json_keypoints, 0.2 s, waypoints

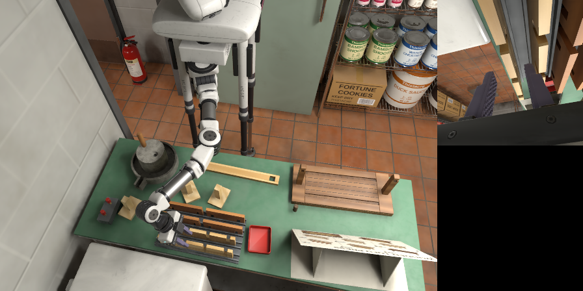R 926 84 121, 1 48 -88, -100 1 -1, 38. Base. Camera 1291 368 1321, -55 -18 -82, -22 97 -6
{"arm": {"points": [924.0, 26.7, 225.8, 954.3, 84.1, 120.9, 896.7, 84.7, 120.4]}, "base": [0.0, 0.0, 0.000]}

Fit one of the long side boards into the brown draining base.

{"arm": {"points": [926.3, 38.7, 208.2, 955.9, 95.5, 102.8, 898.3, 96.1, 102.6]}, "base": [-0.2, -0.2, 0.000]}
